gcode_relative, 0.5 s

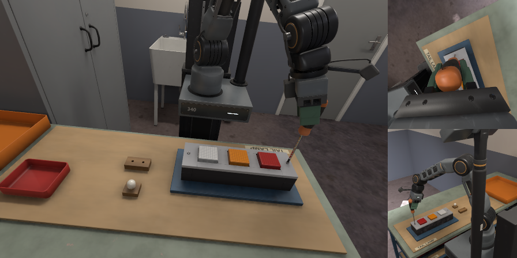R 465 236 240, 8 35 -93, 98 -22 0, 33. Base. Camera 880 -28 461, -81 0 -58, -7 99 8

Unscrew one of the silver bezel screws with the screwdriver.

G91 G1 X6.2 Y1.3 Z0.2 A-0.2 B0.5 C60.5 S1.2
